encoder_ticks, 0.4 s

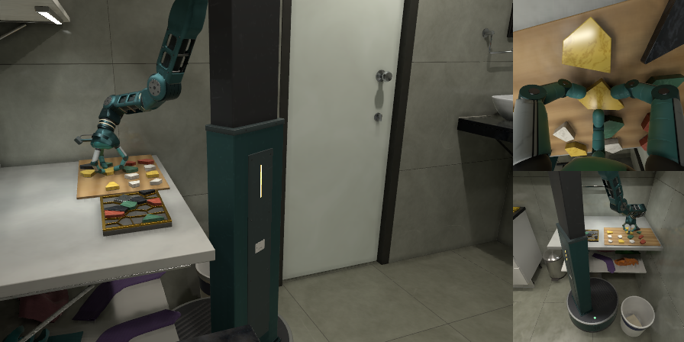R joints -7 19 60 39 -89 75, 447 113 17, 0 0 -100, 31 -95 0, 40, tips 0 -29 137, 25 14 136, -24 14 136. Torso joints 810. Base. Camera -887 925 470, 59 -75 -29, -78 -62 1
1970,2260,2735,2491,1039,2899,40,0,-29,137,25,14,136,-24,14,136,810,0,0,2048

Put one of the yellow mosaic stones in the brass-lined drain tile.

1958,2218,2860,2495,989,2969,25,0,-25,134,20,11,134,-18,10,134,810,0,0,2048
